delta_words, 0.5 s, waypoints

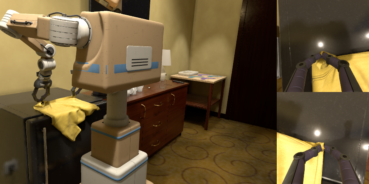R -392 339 1353, -40 90 16, 36 0 93, 0, tips 0 -8 144, 0 7 144. L -538 338 1175, -32 90 31, 69 0 73, 0, tips 0 5 146, 0 -9 147. Base. Camera 1232, 1 22 98, 100 -5 0

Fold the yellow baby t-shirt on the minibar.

R left 31 down 6 away 37 tipaway 1 tipleft 3t500525485i500465475 L left 35 down 6 away 42 tipaway 4 cw 1 tipleft 4t500481490i500528485
